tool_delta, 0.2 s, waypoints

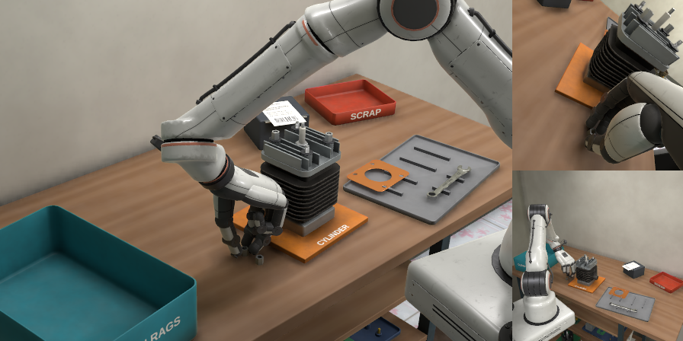R -1 879 1288, -1 100 -1, 79 1 62, 10, tips 21 51 177, 34 82 178, 9 82 178, -14 57 87, -31 56 79. Base. Camera 904, 1 49 87, 100 -2 0

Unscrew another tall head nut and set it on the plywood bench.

R500500486500499499508t500497500i500504500m500504501r500499503l501500503 B500500500
